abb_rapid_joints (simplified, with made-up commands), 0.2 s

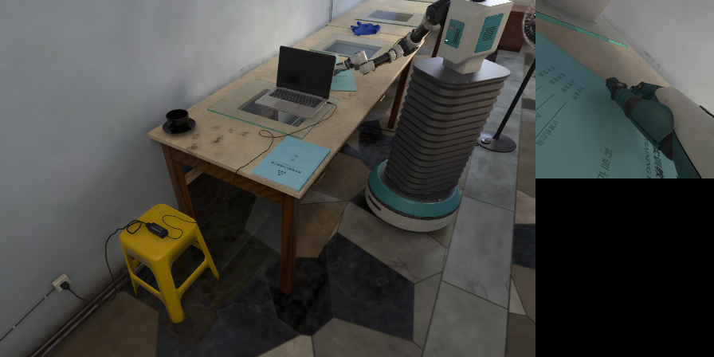R joints -17 43 102 -12 -34 64, 442 -478 762, 35 -15 -92, 85 -36 38, 18, tips 69 87 87, 31 116 117, 5 124 124, -19 116 118, -43 99 102. Torso joints 291. Base. Camera 1362 1191 1579, -23 -73 -65, -95 31 -2
MoveAbsJ [-16.6,43.4,101.6,-11.8,-33.9,64.4], v10, fine, tool0;
g_MoveTo 17.7;
Set_thumb [69.0,87.5,86.8];
Set_index [30.6,116.3,117.1];
Set_middle [5.5,124.0,124.1];
Set_ring [-18.9,116.1,118.5];
Set_little [-43.0,98.6,102.2];
Set_torso [291.0];
Set_base [0.0,0.0,0.0];

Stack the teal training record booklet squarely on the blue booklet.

MoveAbsJ [-24.6,44.2,108.0,-19.1,-36.0,72.8], v300, fine, tool0;
g_MoveTo 16.0;
Set_thumb [69.2,87.5,86.9];
Set_index [30.8,114.7,118.3];
Set_middle [6.3,122.7,125.1];
Set_ring [-18.5,114.8,119.0];
Set_little [-42.5,98.3,102.3];
Set_base [-0.1,-0.2,0.0];
